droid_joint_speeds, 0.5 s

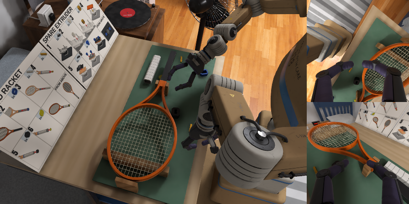R joints 57 36 -86 102 -10 -27 159, 487 -44 119, 58 63 -51, 73 -68 0, 45, tips 0 -31 146, 0 30 147. L joints 116 35 -116 123 -70 11 30, 329 248 179, -1 0 -100, 82 57 0, 18, tips 0 18 130, 0 -17 130. Torso joints 551. Base. Camera 366 660 975, 17 -55 -82, -96 -30 0

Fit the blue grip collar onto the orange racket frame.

[-0.64, -0.04, -0.24, 0.21, 1.78, -0.73, -0.99, 0.65, 0.000, 0.000, 0.000, 0.000, 0.000, 0.000, 0.00, 0.00, 0.00, -0.01, 0.00, 0.00, -0.01, 0.86, 0.000, 0.000, 0.000, 0.000, 0.000, 0.000, 0.001, 0.000, 0.000, 0.000]
